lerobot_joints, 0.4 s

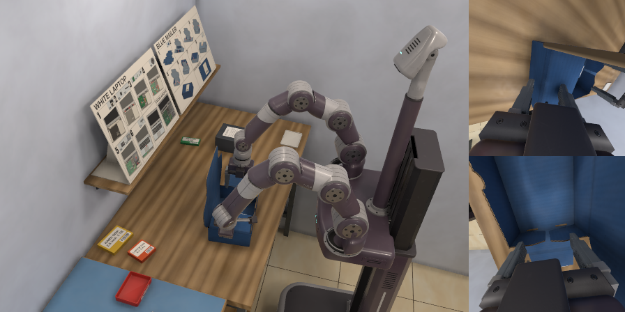R joints -11 27 24 94 0 35 -81, 456 -109 883, 1 0 -100, 100 5 1, 90. L joints 9 29 27 94 48 46 -46, 450 127 885, 1 -54 -84, 2 -84 54, 50. Torso joints 669. Base. Camera 259 1304 2174, 12 -77 -62, -98 -19 4
{"right_j1.pos": -11.4, "right_j2.pos": 27.4, "right_j3.pos": 23.6, "right_j4.pos": 93.5, "right_j5.pos": -0.3, "right_j6.pos": 35.2, "right_j7.pos": -81.4, "right_grip.pos": 95, "left_j1.pos": 8.5, "left_j2.pos": 28.9, "left_j3.pos": 27.3, "left_j4.pos": 94.1, "left_j5.pos": 48.2, "left_j6.pos": 45.8, "left_j7.pos": -46.3, "left_grip.pos": 53, "t1.pos": 669.2, "forward.pos": 0.0, "left.pos": 0.0, "turn_left.pos": 0.0}

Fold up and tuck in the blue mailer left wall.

{"right_j1.pos": -11.3, "right_j2.pos": 28.8, "right_j3.pos": 23.8, "right_j4.pos": 92.7, "right_j5.pos": -0.2, "right_j6.pos": 35.3, "right_j7.pos": -81.5, "right_grip.pos": 96, "left_j1.pos": 4.3, "left_j2.pos": 28.5, "left_j3.pos": 26.0, "left_j4.pos": 95.4, "left_j5.pos": 41.3, "left_j6.pos": 39.5, "left_j7.pos": -37.2, "left_grip.pos": 34, "t1.pos": 668.3, "forward.pos": 0.0, "left.pos": 0.1, "turn_left.pos": 0.0}
